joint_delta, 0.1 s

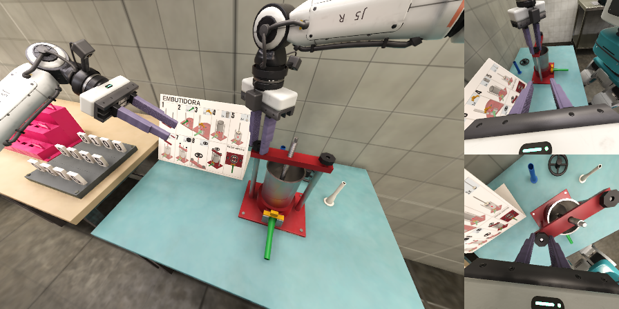R joints 124 14 -117 80 -54 81 112, 493 -65 280, 0 -1 -100, -84 -55 0, 35. L joints 72 51 -49 79 -55 92 -62, 499 182 328, -7 -82 -57, -100 9 0, 45. Torso joints 347. Base. Camera 153 2 561, 73 2 -68, 3 -100 0

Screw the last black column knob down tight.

R501497497498503501515519 B500500500
